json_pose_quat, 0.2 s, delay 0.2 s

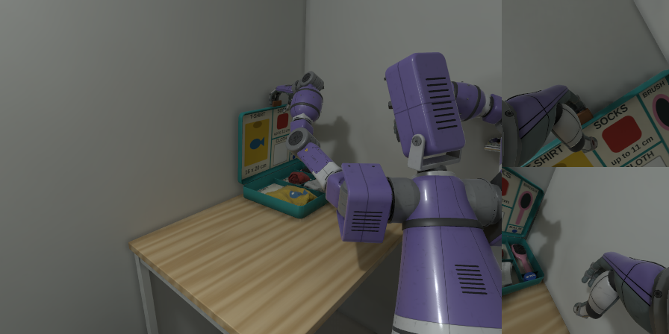R 524 -33 293, 25 -2 -97, 96 -10 25, 41, tips 15 19 124, 21 75 126, 4 75 125, -13 76 122. L 728 421 371, 39 36 -85, -55 -65 -53, 46, tips 15 -16 125, 21 -77 126, 4 -77 126, -13 -78 122. Base. Camera -707 374 581, 94 12 -33, 12 -99 -2
{"right": {"position": [0.524, -0.033, 0.293], "rotation": [0.095, 0.737, 0.663, 0.086], "gripper": 0.041, "thumb": [0.015, 0.019, 0.124], "index": [0.021, 0.075, 0.126], "middle": [0.004, 0.075, 0.125], "ring": [-0.013, 0.076, 0.122]}, "left": {"position": [0.728, 0.421, 0.371], "rotation": [0.246, -0.900, 0.337, -0.125], "gripper": 0.046, "thumb": [0.015, -0.016, 0.125], "index": [0.021, -0.077, 0.126], "middle": [0.004, -0.077, 0.126], "ring": [-0.013, -0.078, 0.122]}, "base": [0.000, 0.000, 0.000]}

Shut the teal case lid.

{"right": {"position": [0.524, -0.033, 0.292], "gripper": 0.042, "ring": [-0.013, 0.075, 0.121]}, "left": {"position": [0.714, 0.405, 0.371], "rotation": [0.248, -0.890, 0.359, -0.131], "gripper": 0.044, "thumb": [0.015, -0.017, 0.125], "ring": [-0.013, -0.076, 0.122]}}
